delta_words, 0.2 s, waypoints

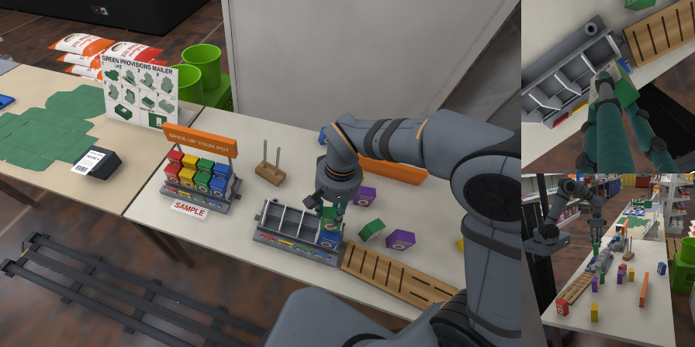R 199 609 303, 12 99 -4, 98 -13 -16, 42. Base. Camera 815, 0 81 59, 100 0 0

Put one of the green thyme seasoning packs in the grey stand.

R left 36 down 7 away 5 tipaway 1 cw 7 tipright 1 close 4
